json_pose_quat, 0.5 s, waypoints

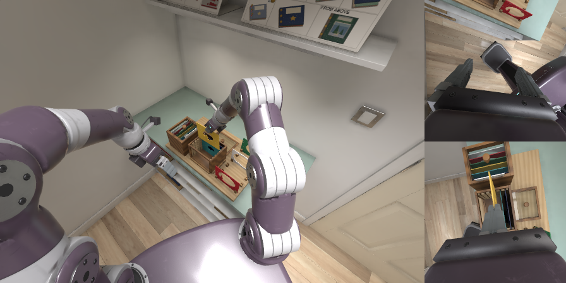R 572 -199 1091, 44 25 -86, 50 -87 0, 1. L 356 36 1211, -3 -27 -96, -80 -58 19, 94. Base. Camera 15 -26 1710, 60 -21 -77, -33 -95 0
{"right": {"position": [0.572, -0.199, 1.091], "rotation": [0.066, -0.933, -0.248, -0.253], "gripper": 0.001}, "left": {"position": [0.356, 0.036, 1.211], "rotation": [0.128, 0.887, -0.442, 0.044], "gripper": 0.094}, "base": [0.000, 0.000, 0.000]}

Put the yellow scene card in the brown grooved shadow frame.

{"right": {"position": [0.565, -0.203, 1.027], "rotation": [0.076, -0.923, -0.245, -0.285], "gripper": 0.000}, "left": {"rotation": [0.128, 0.887, -0.442, 0.045]}}
